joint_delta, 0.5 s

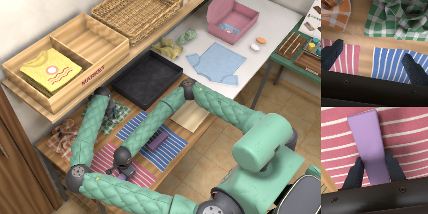R joints 78 8 -97 102 75 -83 3, 605 215 848, 1 0 -100, 100 4 1, 39. L joints 87 27 -96 82 88 -82 55, 895 76 932, 0 0 -100, 0 -100 0, 110. Torso joints 697. Base. Camera -25 700 2474, 39 -46 -80, -73 -68 4

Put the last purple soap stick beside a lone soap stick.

R500503500501500500499491
